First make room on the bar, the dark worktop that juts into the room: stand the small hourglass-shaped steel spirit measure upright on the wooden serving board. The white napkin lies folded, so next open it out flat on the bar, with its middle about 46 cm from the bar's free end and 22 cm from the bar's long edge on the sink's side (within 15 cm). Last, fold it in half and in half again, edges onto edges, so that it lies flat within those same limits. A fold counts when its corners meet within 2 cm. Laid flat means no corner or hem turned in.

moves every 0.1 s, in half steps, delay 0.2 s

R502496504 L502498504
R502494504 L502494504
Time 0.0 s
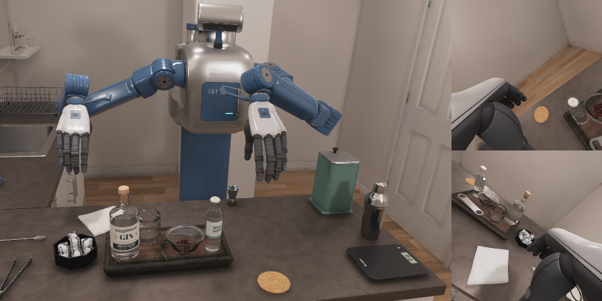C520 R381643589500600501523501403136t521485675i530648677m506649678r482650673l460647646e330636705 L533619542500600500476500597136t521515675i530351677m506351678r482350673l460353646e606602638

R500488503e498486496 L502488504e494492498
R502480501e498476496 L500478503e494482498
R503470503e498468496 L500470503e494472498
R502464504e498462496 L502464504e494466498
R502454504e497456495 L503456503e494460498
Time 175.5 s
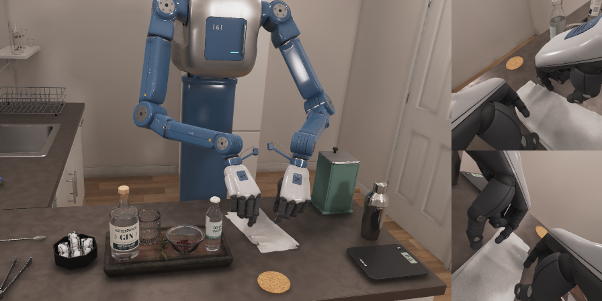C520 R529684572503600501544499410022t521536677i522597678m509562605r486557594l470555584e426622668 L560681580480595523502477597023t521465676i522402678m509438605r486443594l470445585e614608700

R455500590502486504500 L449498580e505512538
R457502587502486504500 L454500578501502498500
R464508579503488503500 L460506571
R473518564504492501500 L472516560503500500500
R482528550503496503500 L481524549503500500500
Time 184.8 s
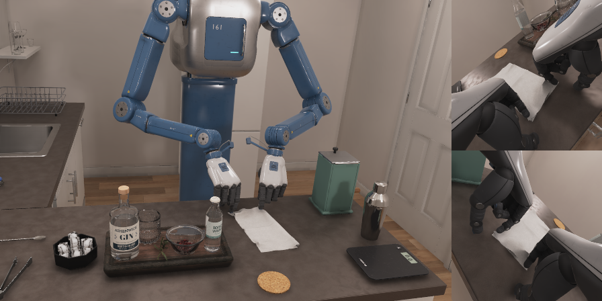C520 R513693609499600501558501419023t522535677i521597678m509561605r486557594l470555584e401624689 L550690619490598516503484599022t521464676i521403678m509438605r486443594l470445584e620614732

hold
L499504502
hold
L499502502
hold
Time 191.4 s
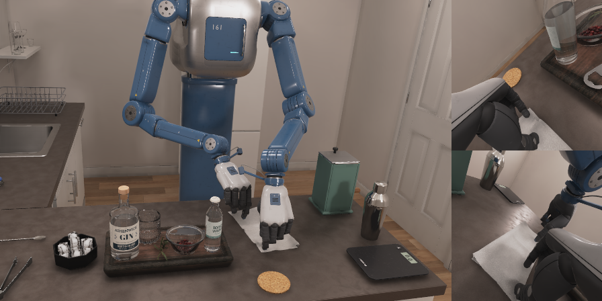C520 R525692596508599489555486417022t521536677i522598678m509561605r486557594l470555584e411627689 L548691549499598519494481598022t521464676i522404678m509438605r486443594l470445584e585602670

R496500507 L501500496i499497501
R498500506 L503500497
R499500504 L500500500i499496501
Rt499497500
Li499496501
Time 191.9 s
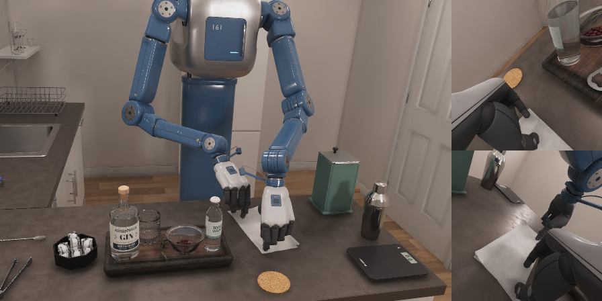C520 R524692597508599489555486417021t522537677i522598678m509561605r486557594l470555584e410627690 L548691548499598519494481598022t521464676i521405678m509438605r486443594l470445584e584601669

hold
R499500504
R496500505 Li500496500
R495498506t500497501
R494500508 Li500495500
R495500509 Li499495501
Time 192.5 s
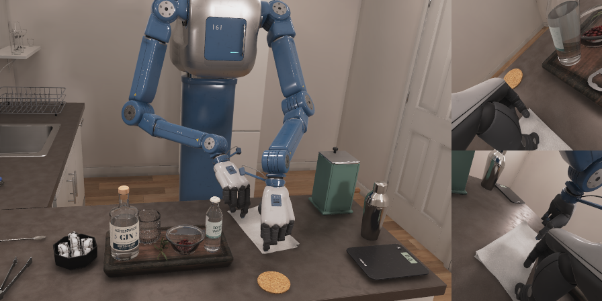C520 R524692598508599489555486417022t521536676i522598678m509561605r486557594l470555584e410627690 L548691548499598519494481598022t521464676i521404678m509438605r486443594l470445584e584601669

R495500509
R495500506
Rt500496501
Li499495501
Rt500495501
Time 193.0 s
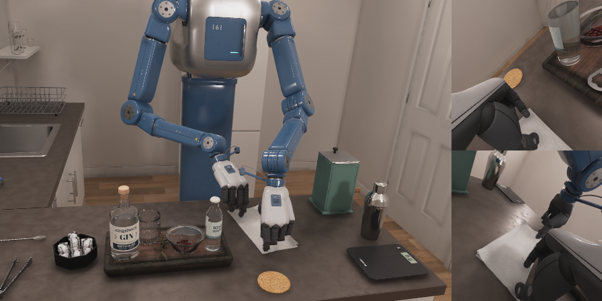C520 R523692599508599489555486417021t521537676i522598678m509561605r486557594l470555584e409627692 L548691548499598519494481598022t521464676i521403678m509438605r486443594l470445584e584601669

hold
R497488503t500494501 L502490504
R495466503 L501468506
R484452497501500498500t500498500 L507454524496496502500i500499500
R473456488507502498500t500503499 L518458556490488502500i500503499
R464466481511504496500 L534472588487482503500
R462472477512504495500 L538480601483480504500i500503499
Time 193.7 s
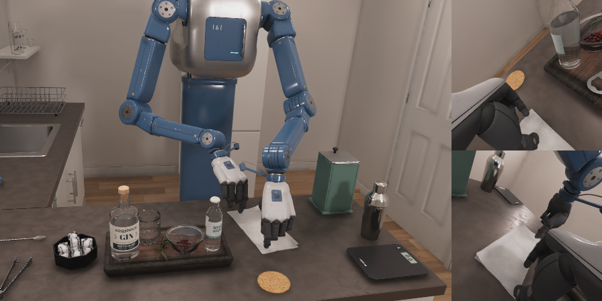C520 R521686599508599489554486417026t521532678i522598678m509561605r486557594l470555584e406626691 L549685549499598518493482598024t522464676i521399679m509438605r486443594l470445584e588602672

R458478473514504496500 L537488603483478504500i500502500
R456480469514506496500 L532498599487480503500e541532604
R454484465514506493500 L525506586490482502500e530522587
R452490463512506492500 L520514571495486503500
R461492468508506494500 L512516551499490502500
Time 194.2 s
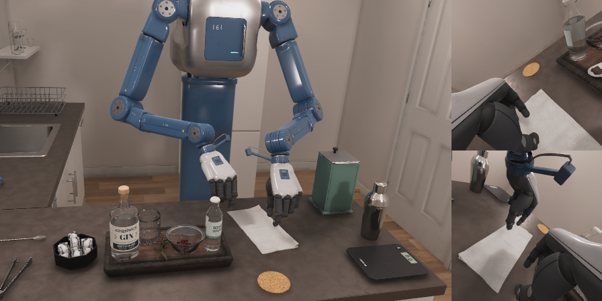C520 R511679593512599500550494414023t521535677i522598678m509561605r486557594l470555584e398622684 L558680573494600501475498597023t521464676i521402678m509438605r486443594l470445584e604615703

R479494485 L506508528500494500500
R496498499501502498500
hold
hold
hold
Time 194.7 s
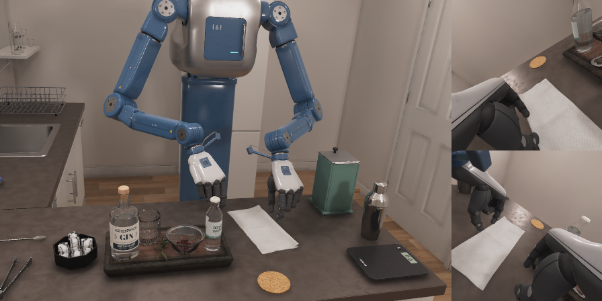C520 R503678587517598506546497412023t521535677i522598678m509561605r486557594l470555584e393619681 L560683583493600497467501595023t521464676i521403678m509438605r486443594l470445584e606618715

hold
R499498504
R501498506
hold
R500498503
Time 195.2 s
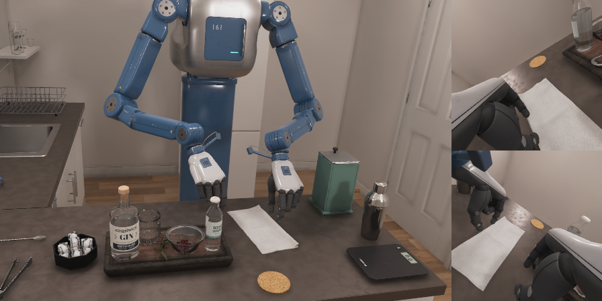C520 R504678587517598506546497411023t521535677i522598678m509561605r486557594l470555584e393619681 L561683583493600497467500595023t521464676i521403678m509438605r486443594l470445584e606618715

hold
L499500502
L498514499500498497500
L497530495499496494500
L497536497
L497530500
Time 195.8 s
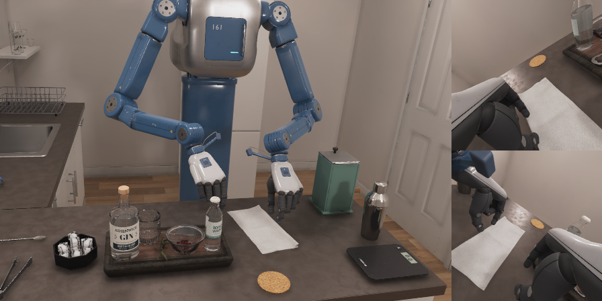C520 R504678587517598506546497411023t521535677i522598678m509561605r486557594l470555584e393619681 L560685583494600497467501594023t521464676i521403678m509438605r486443594l470445584e606618714

L500518503
hold
hold
hold
hold
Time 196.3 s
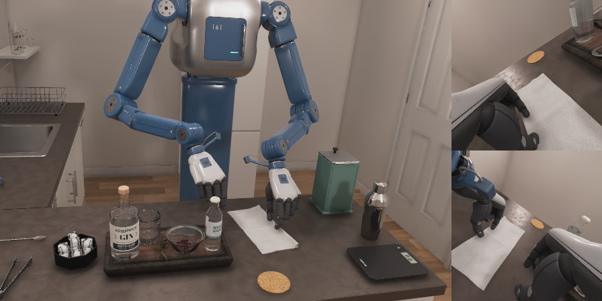C520 R504678587517598506546497411023t521535677i522598678m509561605r486557594l470555584e393619681 L560691582496600497466501594023t521464676i521403678m509438605r486443594l470445584e602619714

L502500501
L502502501
L499502502
L499502502
L500504503
L500504503
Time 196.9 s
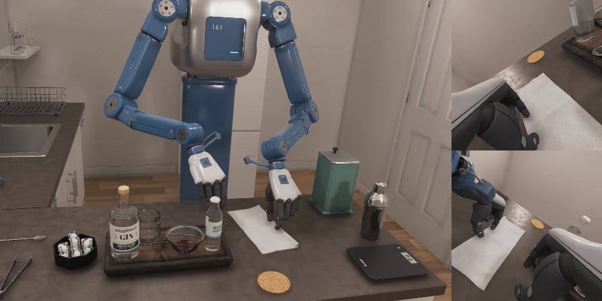C520 R504678587517598506546497411023t521535677i522598678m509561605r486557594l470555584e393619681 L560692582496600497466501594023t521464676i521403678m509438605r486443594l470445584e602619714

hold
hold
L500502503500498500500
L500502503502498501500
L499502502502500501500t499500501
hold
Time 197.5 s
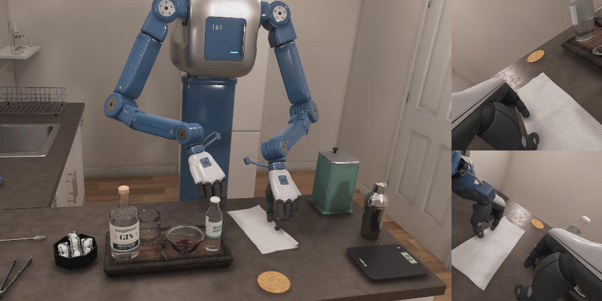C520 R504678587517598506546497411023t521535677i522598678m509561605r486557594l470555584e393619681 L560692582495600497465501594022t522464676i521403678m509438605r486443594l470445584e602619714

L500504503
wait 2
L500502503
hold
Lt501500500
hold
L500504503500500500500t500495499i500503500
Lt500494500i500506500
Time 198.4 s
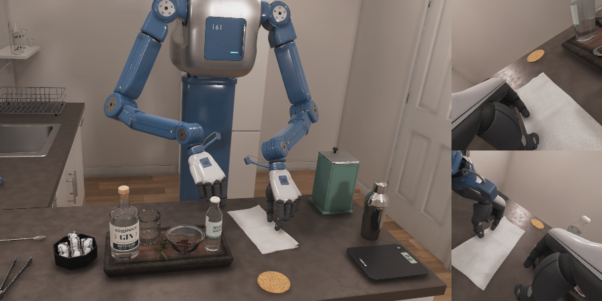C520 R504678587517598506546497411023t521535677i522598678m509561605r486557594l470555584e393619681 L560692582495600498465500594022t521464677i521403678m509438605r486443594l470445584e602619713

L499502504i500505500
Lt500496500i500505500
Lt500495500i500505500
L500504503i500505500
Lt500496499i500504499m500500499r500499499
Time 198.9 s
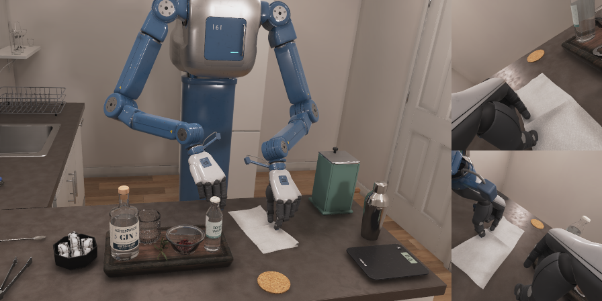C520 R504678587517598506546497411023t521535677i522598678m509561605r486557594l470555584e393619681 L560692582495600498465500594014t521458677i522408678m509438605r486443594l470445584e602619714

Lt501492498i501508498m500500496r500500496l500499497
Li501508498m500501495l501499496
Lm500500495r500500496
Lm500500495r500500496l501499496
Lt500498500m500500496r500500496
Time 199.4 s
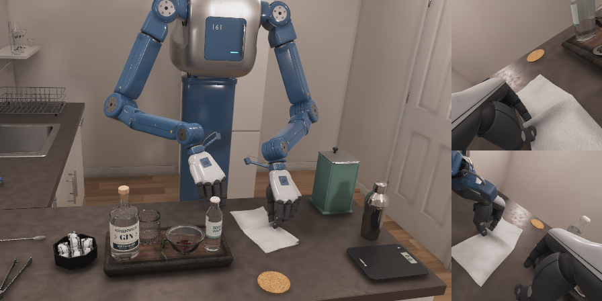C520 R504678587517598506546497411023t521535677i522598678m509561605r486557594l470555584e393619681 L560693582495600499465499594000t522449675i523418676m509439601r486443590l470444581e602619713

Lt499500500i500499500m500500496r499500496l500499497
Lt499501501i499498501m500500496r499499496l500499497
Lt499502501i499497501m500499497r499498498
Lt499503501i499497501m500499500r500498500l500500501
Lm500500503r500499502
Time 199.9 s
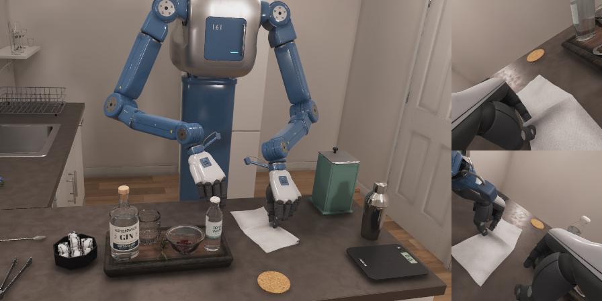C520 R504678587517598506546497411023t521535677i522598678m509561605r486557594l470555584e393619681 L560693582495600499465499594000t522448675i523419676m509438594r486443584l470442576e602619713

Lt500499500i500501500m499500504r500500503l501501503
Lt500496499i500504499m499500500r500499499l501500500
Lm500499496r500499497l500499497
L500502503m500500496r500499496l500499497
L500502503m500500496r499499496l500499497
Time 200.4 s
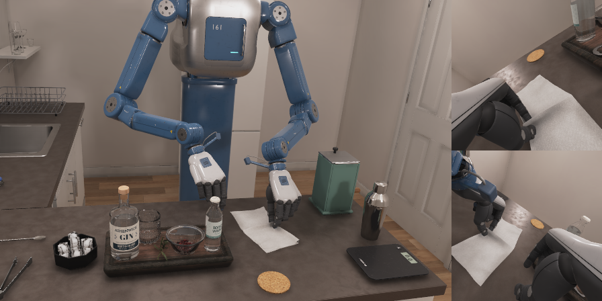C520 R504678587517598506546497411023t521535677i522598678m509561605r486557594l470555584e393619681 L560693582495600499465499594000t522446675i523420676m509438596r486441586l470443578e602619713

Li500501500m500499496r499499497l500499497
Lt500499500r500499497
Lr500498498
Lm500500499
Lt500498500i500501500
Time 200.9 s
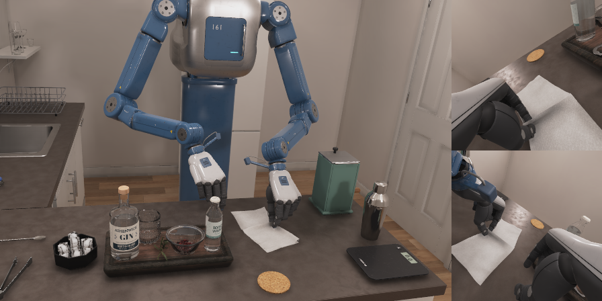C520 R503678587517598506546497411023t521535677i522598678m509561605r486557594l470555584e393619681 L560693582495600499465499594000t522445675i523422676m509436590r486440580l469441573e601619713

hold
R509498495 L500502503499500502500
R527502483499500504500 L503502503497502510500i500502500
R544504472 L505502504494502516500t500498500
R554504466498502506500 L509502505492502519500t500497499
R556506466498502506500 L508500506492502522500i500503499
R558508467498502506500 L505500507492500522500t500496499
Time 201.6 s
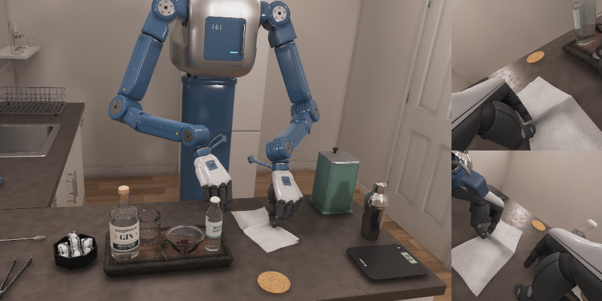C520 R510679582515599505546498411023t521535677i522598678m509561605r486557594l470555584e399620677 L560693582487599496466499594000t522445675i523423677m509436589r486439580l469441573e603619715

R557510472496502507500 L503500505492500519500
R557512477495502506500e568500468 L502500504493502518500
R556516479495502506500 L502502504493502518500
R549522481496500505500 L502502504494500516500
R540526489497500503500 L502500504495500512500
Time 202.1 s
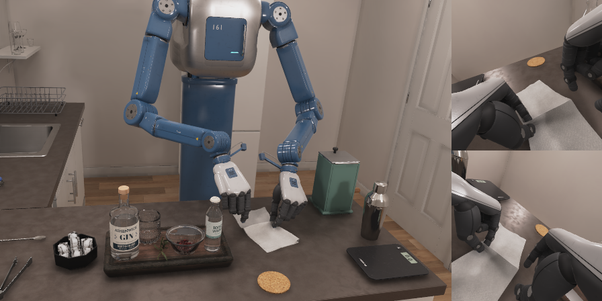C520 R525683574509600504545499411023t521535677i522598678m509561605r486557594l470555584e417621669 L561693582470595490468499595000t522444675i523422677m509436589r486439580l469441573e609618721

R521528494
R507524501
hold
hold
hold
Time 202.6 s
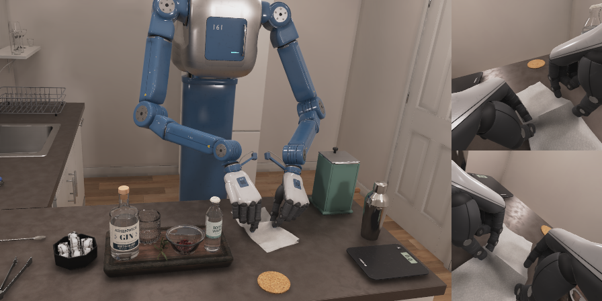C520 R533690571506600503545500411023t521535677i522598678m509561605r486557594l470555584e428621666 L561693582463592488468500595000t522444675i523422677m509436589r486439580l469441573e611617723

R497500503 Lt500499500i500501500m500500501
Lt500501500i500499500m500501503r500501502l501501502
Li500501500m500501505r500502504l501501503
R497498500 Lt500499500l501501503
Lt500500501i500501500m500500503l501501502
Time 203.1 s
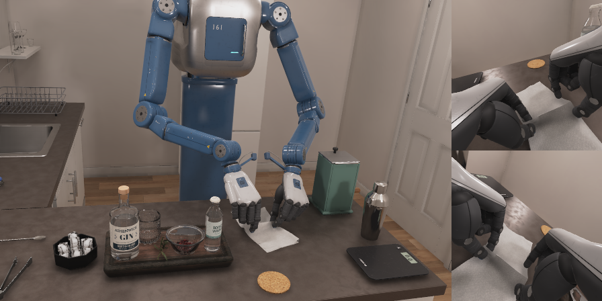C520 R532690571507600502545499411023t521535677i522598678m509561605r486557594l470555584e428621666 L561693583463592488468500595000t522444675i523421677m509437591r486439581l469441574e611617723

Lt500499500i500502500r500500501
Lt500498499i500503499
Lt500497499i501504499m500500499r500500499l500499499
Lt500496499i501505499m500500497r500499498l500499498
Li501505499m500499496r499499497l500499497
Lm500499496r499499497
Lt500495499l500499498
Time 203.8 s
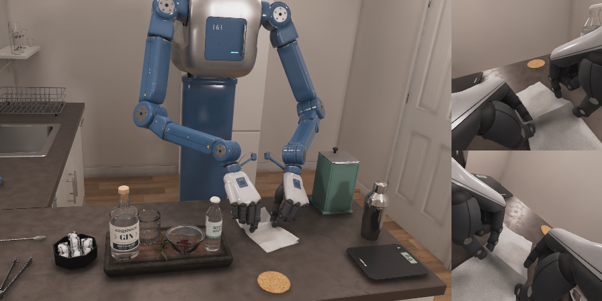C520 R532690571507600502545499411023t521535677i522598678m509561605r486557594l470555584e428621666 L561693583463592488468500595000t522444676i523422678m509437594r486440583l469442575e611617723

R500506503 Lr500499498
R505512504
R503512505 Lt500494498i500506498m500500499
hold
R499498502 Li501506498
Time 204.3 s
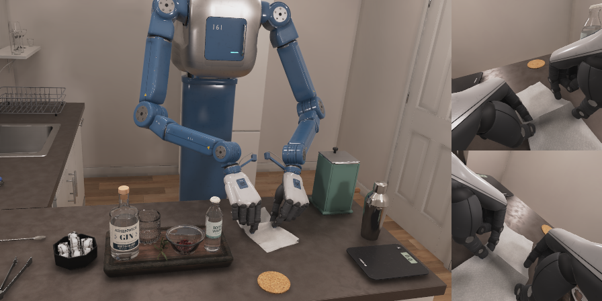C520 R533691571507600503545499411023t521535677i522598678m509561605r486557594l470555584e428621666 L561692583463592488468500595000t522444676i523422678m510436590r486439580l468441572e611617723

hold
R499500502
hold
hold
hold
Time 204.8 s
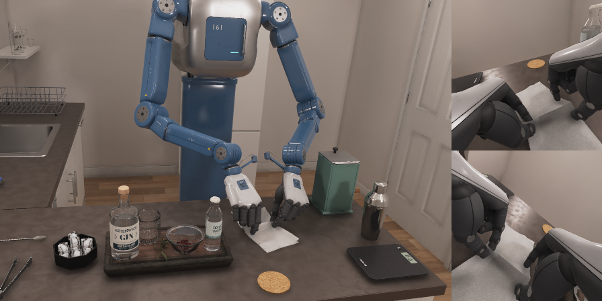C520 R533692571507600502545499411023t521535677i522598678m509561605r486557594l470555584e429621667 L561692583463592488468500595000t522444676i523422678m510436589r486439580l468441572e611617723

R499500502
R499502502
R497502500
R496502502
Rt500501500
R497502503t500501500
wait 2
R499502502
R499502502502500501500
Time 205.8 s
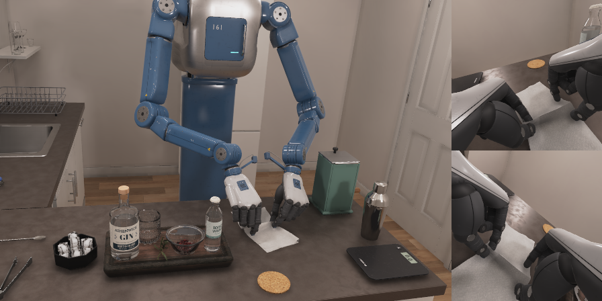C520 R533693571507600503545499411023t521536677i522598678m509561605r486557594l470555584e429621667 L561692583463592488468500595000t522444676i523422678m510436589r486439580l468441572e611617723

R497502500504500501500
hold
hold
R497504503
hold
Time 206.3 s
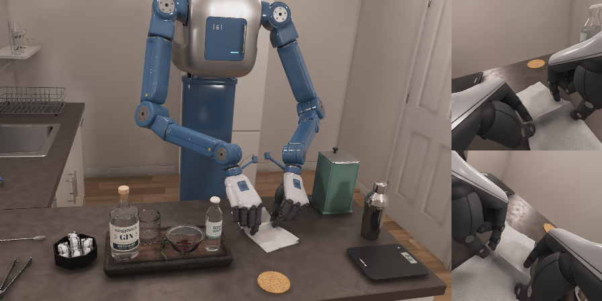C520 R533693571506600504545501411022t521536677i522597678m509561605r486557594l470555584e430621666 L561692583463592488468500595000t522444676i523422678m510436589r486439580l468441572e611617723

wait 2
R497502503499500502500
hold
R497504503500500500500
Rt500499500
hold
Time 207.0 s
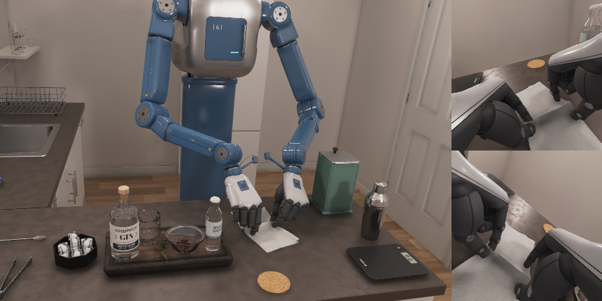C520 R533693571506600503545500411022t521536677i522597678m509561605r486557594l470555584e430621666 L561692583463592488468500595000t522444676i523422678m510436589r486439580l468441572e611617723

hold
Rt500503500i500496500
Rt500507500i500495500
Rt500510500i500495500
Rt500504500i500494500
Rt500503500i500494500
R497502503t500499500i500498500
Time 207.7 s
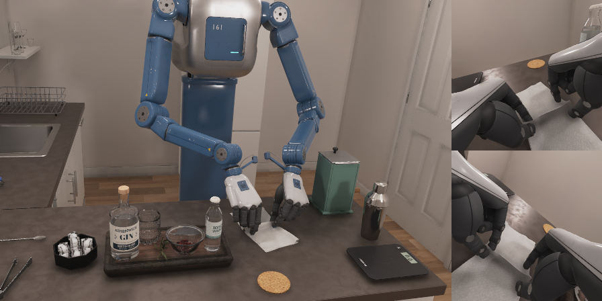C520 R533693571506600503545500411013t521543677i522593678m509561605r486557594l470555584e430621666 L561692583463592488468500595000t522444676i523422678m510436589r486439580l468441572e611617723

Rt500505499i500495498m500500499r500501498l500500499
R497504503t501508498i501492498m500500495r500500496l501500496
Ri501493498r500500496
Rt500505499m500500495r500500496l501501496
Rm500500496r500500496l501501496
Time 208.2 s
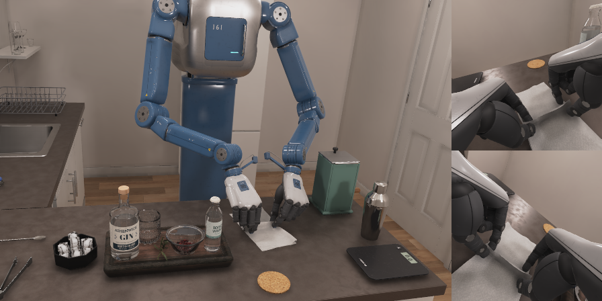C520 R533693571506600504545500411003t522549675i523584677m509562602r486557591l470555582e430621666 L561692583463592488468500595000t522444676i523422678m510436589r486439580l468441572e611617723

Rm500500496r500500496
R497502503m500500496r500501496l500501497
Rt500501500i500499500m500500496r500501496l500501497
Rm500500496r500501496l500501497
Rm500500496r499501496l500501497
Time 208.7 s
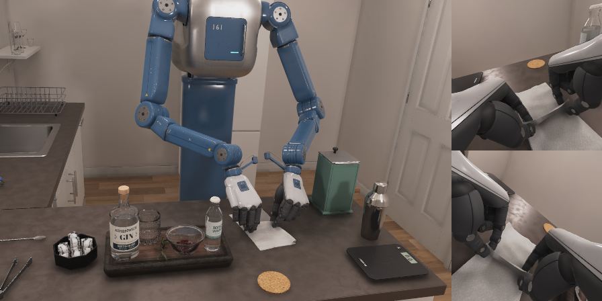C520 R533693571506600504545501411000t522552675i523581676m509562596r486557585l470557576e430621666 L561692583463592488468500595000t522444676i523422678m510436589r486439580l468441572e611617723

Rm500501496
Rt500501500r499502498l500501499
R499500502m500502498l500501499
Rr500502499
Ri500499500r500502499
hold
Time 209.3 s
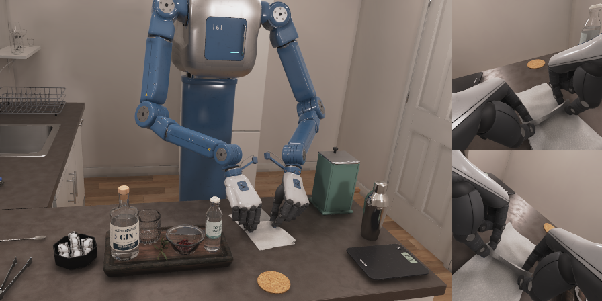C520 R533693571506600504545501411000t522554675i523580676m509564589r486560580l469559572e430621666 L561692583463592488468500595000t522444676i523422678m510436589r486439580l468441572e611617723

Rt500501500
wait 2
R496494502 L499496502
R496490502 L499492502
R499484502i500499500 L499486502t500495499i500505499
R499478502 L497480503t500498499i500503499m500501502r500500501l501501501
R499470502 L497472503i500502499m500501504r500501503l501501503
R499466502t500501500 L497466500t500497499i500503499m499501505r500502504l501502504
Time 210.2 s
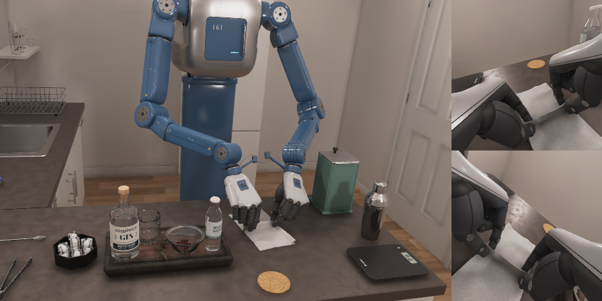C520 R533692571506600504545501411000t522554675i523580676m509564589r486561579l469559572e429621666 L561691583463592488468500595000t522444676i523422678m510436589r486439580l468441572e611617723

R499464502 L497464500m499501504r500501504
R497466500i500499500 L497468500t500497500m500500503r500501503l501501502
R497480500 L499478502m500500502e512492489
R497492500500500500500t499495502i499506502m499498516r500496514l501496512 Ll501500501
Rt499498502i499502502
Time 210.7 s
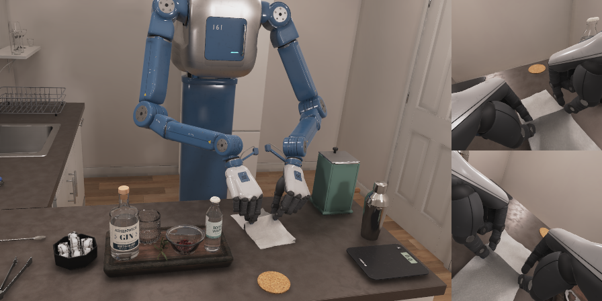C520 R533684571506600503545500411000t522555675i523579676m509564589r486561579l469559572e428621665 L561684583463592488468500595000t521444676i523423678m509438595r486441585l469443577e613616724

Rt499500502
Rt500504500i500496500
Rt500505500i501495500m500500501
Rt500497500i500501500
R499502502500502500500t499492500i499505500
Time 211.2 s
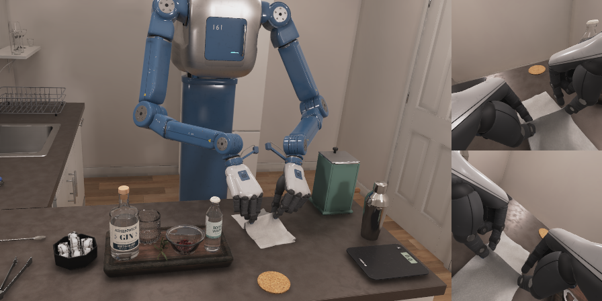C520 R533683571506600503545500411000t521554677i523581678m508562605r486557593l470555584e428621665 L561683583463592488468500595000t521444676i523422678m509437596r486441585l469443577e614616723

R499506502500504500500t500489500i499509500 Lm500500501
R499514504500504500500
R501520506
R502522507
R502520504
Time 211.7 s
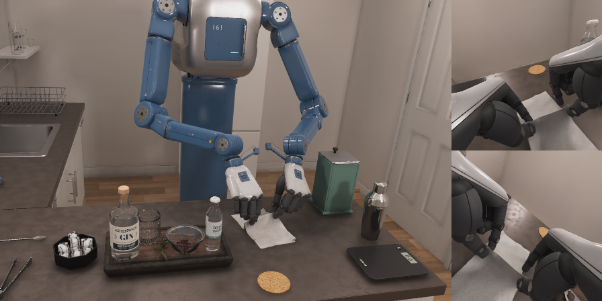C520 R533685571506600504543501410007t521546677i522586678m509562606r486557593l470555584e429621666 L561683583463592488468500595000t521444676i523422678m509437597r486441585l469443577e614616723

R500514503
hold
hold
hold
hold
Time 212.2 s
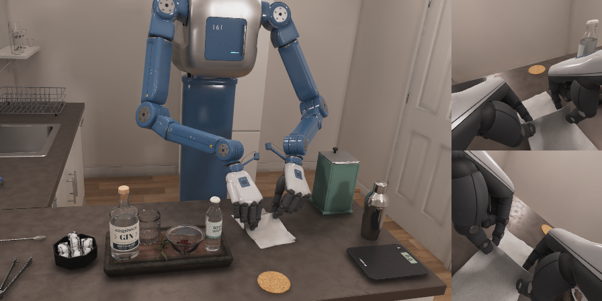C520 R534689572506600503543501410008t522545677i522587678m509562606r486557593l470555584e430622667 L561683583463592488468500595000t521444676i523422678m509437597r486441585l469443577e614616723

hold
R499496502
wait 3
Rt500504500i500497500
Rt500506500i500495500
Ri500495500
Rt500505500i501495500
Rt500504500i501495500
Rt500504500i501495500
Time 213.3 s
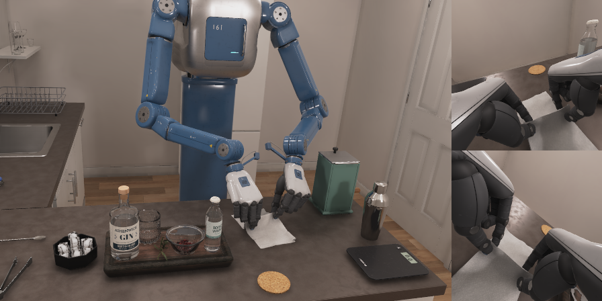C520 R534689572506600503543501410001t522550677i523583678m509562605r486557593l470555584e430622667 L561683583463592488468500595000t521444676i523422678m509437597r486441585l469443577e614616723

Rt499504500i500494500
Rt499504500i500495500
Rt500504500i501494499
Rt500506499i501493498
Rt500507499
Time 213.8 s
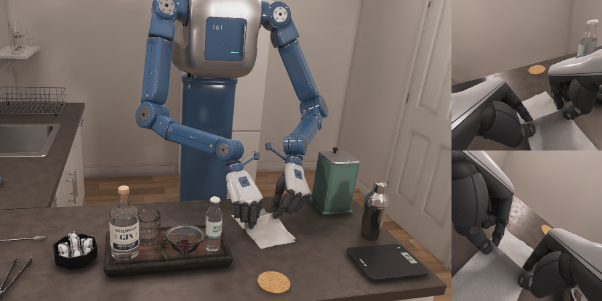C520 R534689572506600503543501410000t521555677i523577679m509562605r486557593l470555584e430622667 L561683583463592488468500595000t521444676i523422678m509437597r486441585l469443577e614616723

Rt501505498
Rt501509497i502490497m500500496r500501497l501501497
Rt501510496i502488496r500500496l501501496
Rm500500495r500500496
Rm500500495r500500496l501501496
Rt501511497r500500496
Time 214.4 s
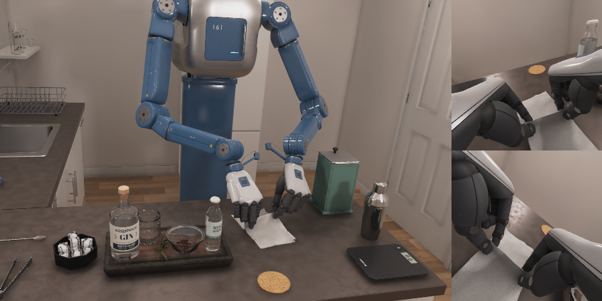C520 R534689572506600503543501410000t521555677i524576679m509562602r486557591l470556582e430622667 L561683583463592488468500595000t521444676i523422678m509437597r486441585l469443577e614616723

Rm501500496r500501496l501501497
Rm501500496r500501496l500501497
R496490502m500500496r500501496l500501497 L499494502
R496478502m500500496r500501496l500501497 L499490502
R497468500m500500496r499501497l500501497 L497484503
